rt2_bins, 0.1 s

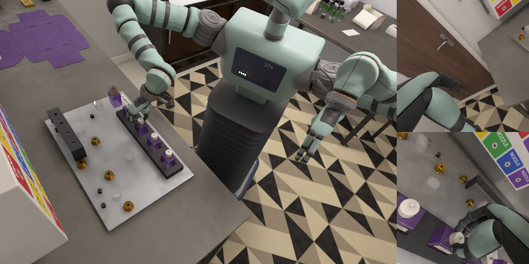R 445 -273 90, -18 1 -98, 79 -59 -15, 16, tips 10 24 104, 21 52 104, 5 53 106. L 413 227 311, 0 0 -100, -100 0 0, 81, tips 13 10 103, 18 -89 104, 3 -90 105. Base. Camera 905 119 784, -60 -22 -77, -49 86 14

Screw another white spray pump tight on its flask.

0 128 129 128 129 128 159 195 128 127 128 128 129 128 128 129 128 128 128 128 128 128 128 0 128 128 128 128 128 128 128 128 128 128 128 128
